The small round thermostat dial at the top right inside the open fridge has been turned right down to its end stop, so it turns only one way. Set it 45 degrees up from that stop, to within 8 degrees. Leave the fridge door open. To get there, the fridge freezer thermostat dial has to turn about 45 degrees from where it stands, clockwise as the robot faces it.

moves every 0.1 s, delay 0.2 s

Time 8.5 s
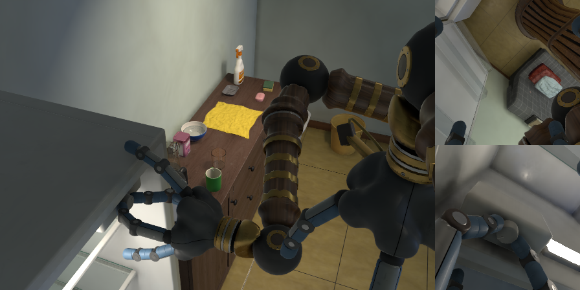C539 R464646392408500539462476411022t500480678i615500677m499521678r385500677e555620462 L552615328500600500543500590195t500610679i610500679m500390679r390500679e548584233

hold
R502499501t500519489m502475485
Rt500509495m501487494
R503499500t500499500m499500500
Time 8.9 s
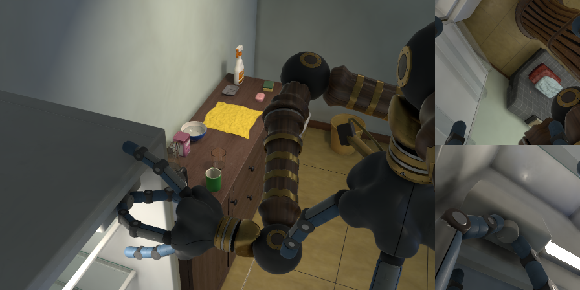C539 R464646392408500539462478410022t500480678i615500677m500521678r385500677e556618462 L552615328500600500543500590195t500610679i610500679m500390679r390500679e548584233

Rm500501500
Rt500499500m500502500
Rt500499499m500502499
R504499500t500496500i504500498m500503500r496500498
R505499500t500489500i516500491m500510500r484500492
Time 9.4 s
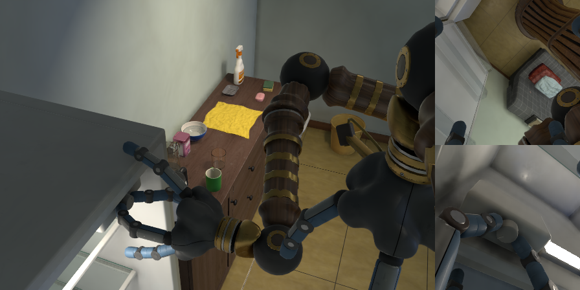C539 R464646392408500539462478410027t500477679i615500677m499523678r385500677e555618461 L552615328500600500543500590195t500610679i610500679m500390679r390500679e548584233

R507499499t500485501i523500487m501515501r481500490
R514499496t500482501i523500486m501519501r478500487
R522499493t500483500i516500489m501519501r484500489
R530499490500500500500r489500491e498497494
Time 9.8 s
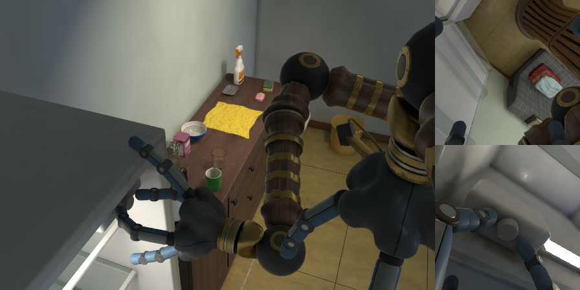C539 R466646391408500539462478410050t500465679i633500668m500534678r370500669e555618461 L552615328500600500543500590195t500610679i610500679m500390679r390500679e548584233

R535499488i505500496m500507500r494500495
R533498488t500498500i503500497r496500497
R527499490i502500498e496501489
R518499494i502500498e498490488
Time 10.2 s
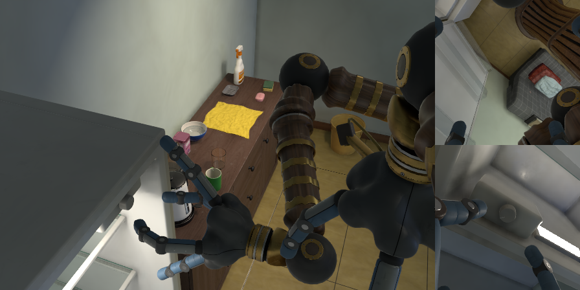C539 R479646386408500538463478410079t500451679i645500659m500549679r356500659e555618459 L552615328500600500543500590195t500610679i610500679m500390679r390500679e548583233

R510499497i504500496e500482489
R506499500e501487493
R504499501
Ri504500496
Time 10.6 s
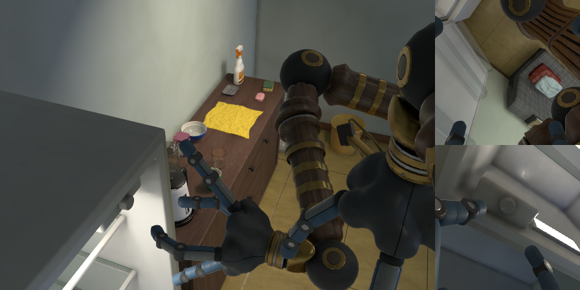C539 R485646383408500539462478410079t500450679i643500660m500550679r354500658e554614455 L552615328500600500543500590195t500610679i610500679m500390679r390500679e548583233

R502499501i503500497
hold
hold
Ri503500497
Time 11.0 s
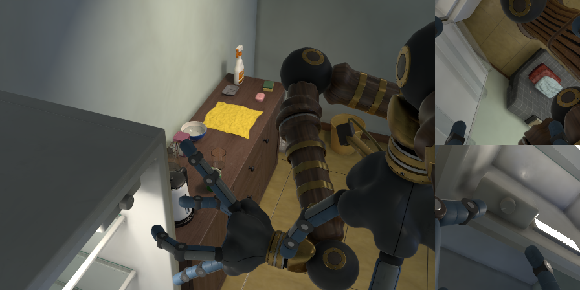C539 R485646383408500539462478410079t500450679i643500661m500550679r354500658e554612454 L552615328500600500543500590195t500610679i610500679m500390679r390500679e548583233

hold
hold
Ri503500497
hold
Ri503500497
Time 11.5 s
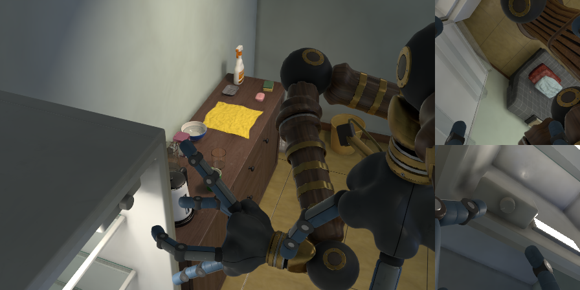C539 R485646383408500539462478410079t500450679i641500662m500550679r354500658e554613454 L552615328500600500543500590195t500610679i610500679m500390679r390500679e548584233

Ri503500497
Ri503500497
Ri503500497
Ri503500497
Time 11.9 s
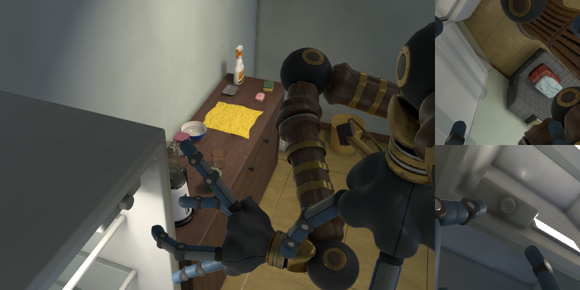C539 R485646383408500539462478410079t500450679i639500663m500550679r354500658e554613454 L552615328500600500543500590195t500610679i610500679m500390679r390500679e548583233

hold
Ri505500496
hold
hold
Ri505500496
Ri504500496
hold
Ri504500496
Ri503500497
hold
hold
Ri503500497
hold
Ri503500497
Ri503500497
Ri503500497
Ri503500497
hold
hold
hold
hold
Ri506500495
hold
hold
Ri505500496
Ri505500496
Ri505500496
Ri504500496
Ri503500497
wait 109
done
